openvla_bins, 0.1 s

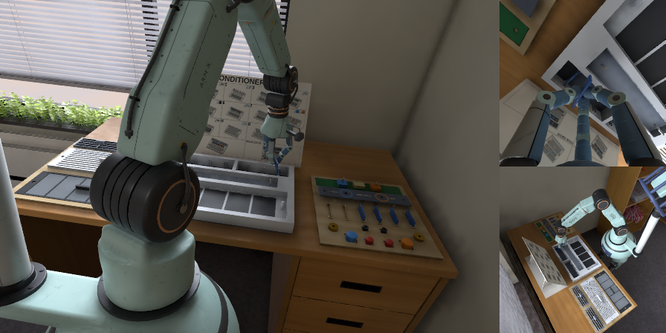R 78 -23 911, -2 84 55, -99 6 -13, 2, tips 0 -11 147, 7 5 146, -6 5 146. Base. Camera 562, 7 -84 -54

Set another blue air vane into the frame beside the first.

120 129 135 128 126 127 0 128 128 128 128 128 128 128 128 128 128 128 128
